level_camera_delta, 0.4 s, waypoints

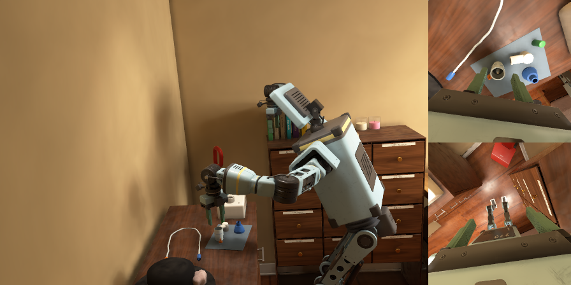R 285 516 2173, 0 100 0, 43 0 90, 110. L -64 746 1566, 0 100 1, 83 -1 55, 53. Base. Camera 837, -2 25 97, 100 10 0

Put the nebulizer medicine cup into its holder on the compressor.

R500500501 L505536489499500501500 B500500500
